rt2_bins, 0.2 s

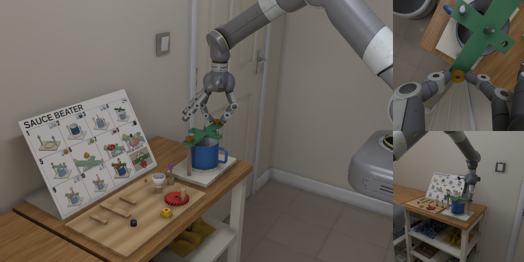R 696 -81 172, 0 0 -100, 82 57 0, 23, tips 0 -25 175, 30 114 166, 0 21 177, -30 117 163. Camera -41 1059 669, 54 -75 -38, -80 -60 3

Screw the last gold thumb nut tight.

0 128 128 128 128 128 43 242 128 128 128 128 125 129 128 128 128 128 125 131
